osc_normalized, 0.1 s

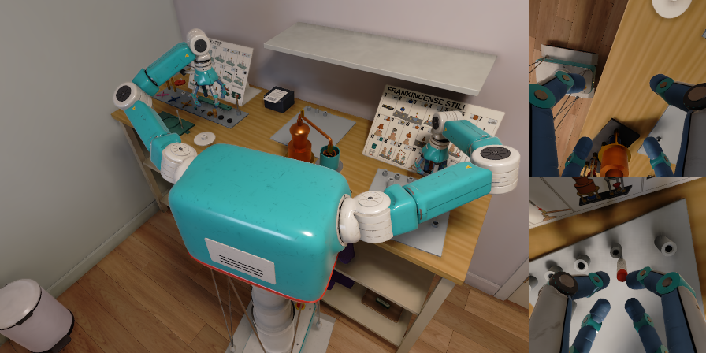R 515 -413 955, 0 0 -100, -95 -32 0, 25, tips 0 -20 123, 19 0 123, 0 19 123, -20 0 123. L 394 382 1177, 0 0 -100, 57 82 0, 80, tips 0 47 123, 47 0 123, 0 -46 123, -47 0 123. Base. Camera -469 -287 1798, 63 35 -70, 41 -91 -8

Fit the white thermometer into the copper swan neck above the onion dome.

[0.002, -0.010, -0.005, 0.000, 0.000, 0.000, 0.60, 0.000, 0.000, 0.000, 0.000, 0.000, 0.000, 0.000, 0.000, 0.000, 0.000, 0.000, 0.000, 0.000, 0.000, 0.000, 0.000, 0.000, 0.000, -0.27, 0.000, 0.000, 0.000, 0.000, 0.000, 0.000, 0.000, 0.000, 0.000, 0.000, 0.000, 0.000, 0.000, 0.000, 0.000]
